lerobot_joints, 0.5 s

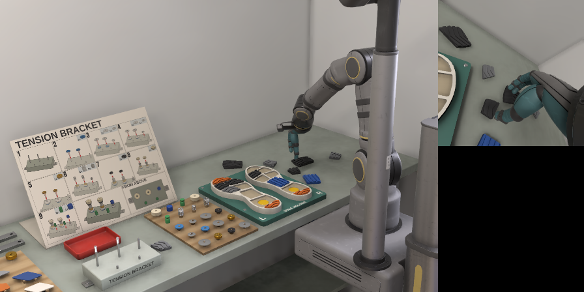R joints 24 9 13 123 -47 20 63, 472 -118 66, -1 1 -100, 82 -57 -1, 52, tips 13 7 105, 18 71 105, 4 72 105. Torso joints 511. Base. Camera -843 1229 844, 73 -57 -37, -63 -78 -4
{"j1.pos": 24.3, "j2.pos": 8.8, "j3.pos": 12.5, "j4.pos": 122.9, "j5.pos": -47.5, "j6.pos": 20.4, "j7.pos": 63.3, "grip.pos": 65, "thumb_x.pos": 12.7, "thumb_y.pos": 6.7, "thumb_z.pos": 104.6, "index_x.pos": 17.6, "index_y.pos": 71.5, "index_z.pos": 105.2, "middle_x.pos": 3.8, "middle_y.pos": 71.6, "middle_z.pos": 105.1, "t1.pos": 510.9, "forward.pos": 0.0, "left.pos": 0.0, "turn_left.pos": 0.0}

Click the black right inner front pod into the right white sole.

{"j1.pos": 82.5, "j2.pos": 24.0, "j3.pos": 64.3, "j4.pos": 118.4, "j5.pos": -8.2, "j6.pos": 18.1, "j7.pos": -25.3, "grip.pos": 65, "thumb_x.pos": 12.5, "thumb_y.pos": 7.0, "thumb_z.pos": 104.5, "index_x.pos": 17.6, "index_y.pos": 70.9, "index_z.pos": 105.2, "middle_x.pos": 3.8, "middle_y.pos": 71.8, "middle_z.pos": 105.2, "t1.pos": 510.9, "forward.pos": 0.0, "left.pos": 0.0, "turn_left.pos": 0.0}
